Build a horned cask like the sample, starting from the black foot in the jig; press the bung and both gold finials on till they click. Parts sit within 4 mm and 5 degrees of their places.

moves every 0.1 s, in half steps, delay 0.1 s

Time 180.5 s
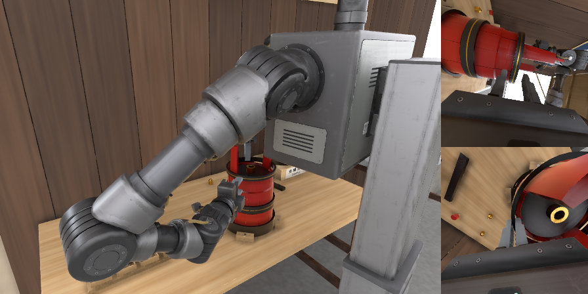C520 R527607491500600500505500400006e558507534 L517607441537500593500400500032e453575337

R502504499
hold
hold
hold
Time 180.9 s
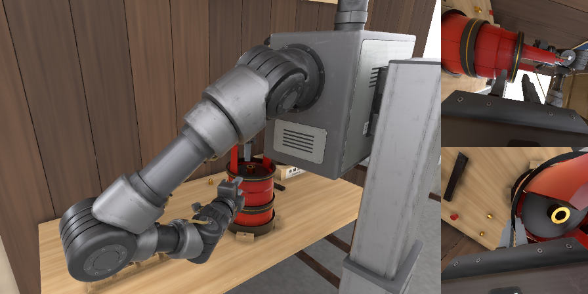C520 R527607491500600499505499400006e559507534 L517607441537500593500400500032e453575337

L508502518
L516502537
L520502550
L519502546e506526544
L512500530
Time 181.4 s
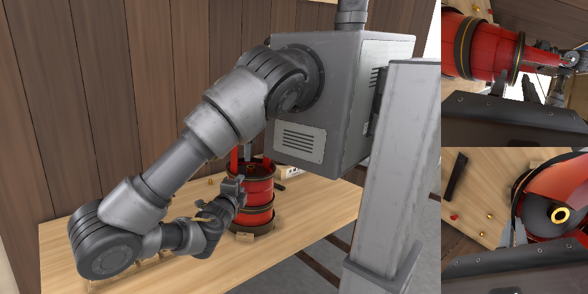C520 R527607491500600499505499400006e559507534 L519607447537500593500400500032e454579342

hold
L500502500
hold
L500502500500500500468
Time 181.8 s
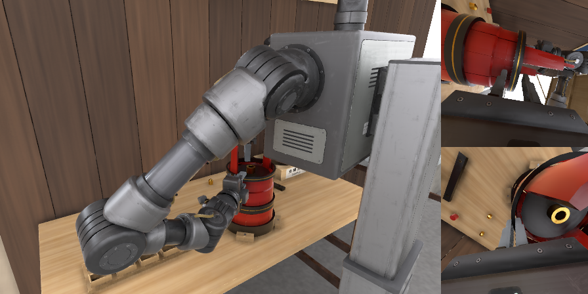C520 R527607491500600499505499400006e559507534 L521607450537500593500400500032e454581346

L500502500
hold
hold
hold
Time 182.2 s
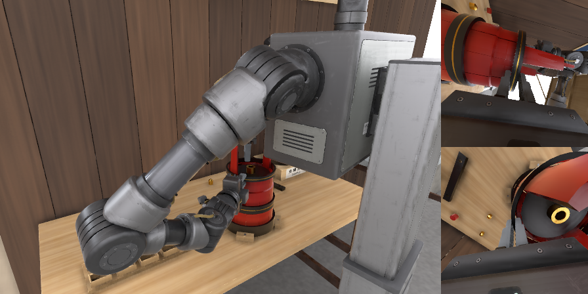C520 R527607491500600499505499400006e559507534 L521606451537500593500400500016e454581346

hold
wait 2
R500504500500500500518
hold
hold
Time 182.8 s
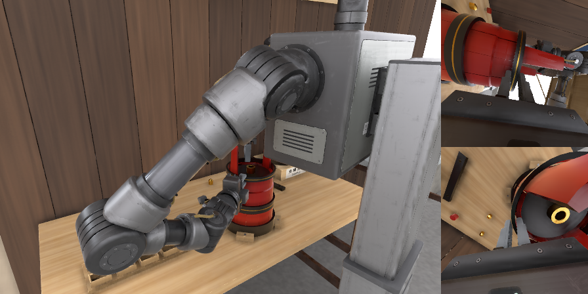C520 R527607491500600499505499400019e559507534 L521607450537500593500400500016e454581346

hold
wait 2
R500490500e499484496
R500472500
R508466499489508499500
